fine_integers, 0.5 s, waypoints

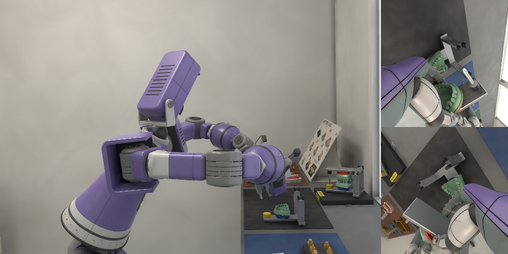R 504 88 169, -23 97 -1, 25 5 -97, 38, tips 16 21 124, 21 73 125, 4 73 125, -12 73 121. L 497 124 170, 25 -97 3, -25 -3 97, 59, tips 16 -12 124, 21 -83 126, 4 -88 125, -12 -79 122. Base. Camera 401 -1424 558, -12 99 -12, 99 11 -6
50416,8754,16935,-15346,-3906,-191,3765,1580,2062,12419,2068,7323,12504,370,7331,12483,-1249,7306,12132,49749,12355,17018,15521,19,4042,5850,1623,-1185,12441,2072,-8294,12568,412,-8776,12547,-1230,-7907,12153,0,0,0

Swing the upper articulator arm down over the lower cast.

50391,8748,16973,-15349,-3881,-168,2270,1951,6016,10902,2014,4936,11806,415,5973,12079,-1190,6678,11980,49747,12352,17015,15520,-6,4070,6531,1640,-792,12450,2060,-8691,12569,387,-9174,12553,-1251,-8277,12139,-3,16,0
